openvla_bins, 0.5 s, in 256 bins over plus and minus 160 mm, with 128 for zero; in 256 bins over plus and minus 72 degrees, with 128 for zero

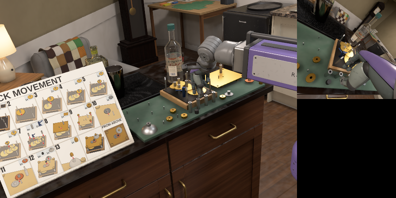R 188 -25 1148, 12 89 45, -17 -42 89, 24, tips 15 28 122, 24 67 123, 6 68 123, -9 31 78, -18 32 69. Base. Camera 599, -12 -89 -45

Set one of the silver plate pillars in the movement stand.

129 146 137 128 127 127 67 128 128 128 128 128 128 128 128 128 128 128 128 128 128 128 128 128 128
